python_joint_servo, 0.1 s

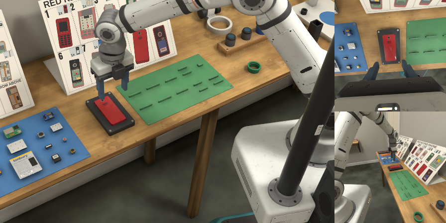R joints -66 35 88 0 57 45, 305 541 923, 0 0 -100, 36 -93 0, 65. Torso joints 442. Camera -704 681 1886, 67 -20 -72, -23 -97 6
arm.servo_j([-1.145, 0.619, 1.528, 0.002, 0.997, 0.781])
arm.gripper.move(0.065)
torso.move(0.442)

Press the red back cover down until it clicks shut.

arm.servo_j([-1.145, 0.617, 1.526, 0.003, 1.003, 0.781])
arm.gripper.move(0.080)
